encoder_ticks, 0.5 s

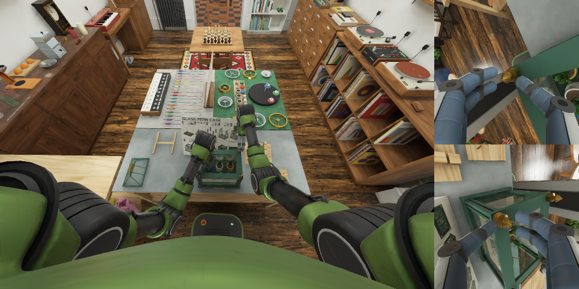R joints -12 26 75 0 -99 -169, 532 -112 228, -62 0 -79, -79 -1 62, 26, tips 0 -22 145, 12 21 147, -12 21 147. L joints -23 2 109 1 -109 168, 364 117 231, -51 36 -78, 64 -46 -62, 26, tips 0 22 146, 12 -21 147, -12 -21 146. Torso joints 816. Base. Camera 101 3 986, 51 3 -86, 5 -100 0
1915,2347,2901,2044,919,127,26,0,-22,145,12,21,147,-12,21,147,1784,2065,3292,2056,806,3959,26,0,22,146,12,-21,147,-12,-21,146,816,0,0,2048

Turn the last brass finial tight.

1916,2346,2892,2043,927,129,11,0,-14,145,12,12,147,-12,13,147,1781,2061,3285,2055,818,3957,10,0,13,146,12,-13,147,-12,-12,146,816,0,0,2048
